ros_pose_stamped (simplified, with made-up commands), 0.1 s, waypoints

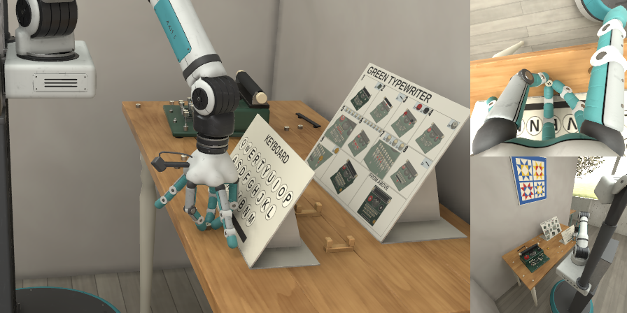R 342 -520 14, 0 0 -100, 88 47 0, 12, tips 0 -13 146, 107 -35 135, 8 12 146, -9 12 146, -107 -34 135. Base. Camera 29 -1715 580, 27 90 -33, 96 -27 7
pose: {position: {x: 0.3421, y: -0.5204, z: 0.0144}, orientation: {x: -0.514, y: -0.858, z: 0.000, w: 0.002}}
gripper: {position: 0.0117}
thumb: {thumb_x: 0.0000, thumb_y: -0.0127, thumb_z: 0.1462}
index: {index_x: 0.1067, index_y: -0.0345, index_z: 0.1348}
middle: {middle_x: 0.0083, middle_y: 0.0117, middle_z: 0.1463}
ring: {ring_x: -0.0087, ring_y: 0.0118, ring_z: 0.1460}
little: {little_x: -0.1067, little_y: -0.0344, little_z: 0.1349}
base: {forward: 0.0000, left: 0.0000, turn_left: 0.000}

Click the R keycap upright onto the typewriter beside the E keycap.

pose: {position: {x: 0.3431, y: -0.5150, z: 0.0330}, orientation: {x: -0.514, y: -0.858, z: 0.000, w: 0.002}}
gripper: {position: 0.0000}
thumb: {thumb_x: 0.0000, thumb_y: -0.0092, thumb_z: 0.1446}
index: {index_x: 0.1053, index_y: -0.0347, index_z: 0.1356}
middle: {middle_x: 0.0060, middle_y: 0.0085, middle_z: 0.1447}
ring: {ring_x: -0.0069, ring_y: 0.0098, ring_z: 0.1448}
little: {little_x: -0.1054, little_y: -0.0338, little_z: 0.1355}
base: {forward: 0.0001, left: 0.0000, turn_left: 0.000}
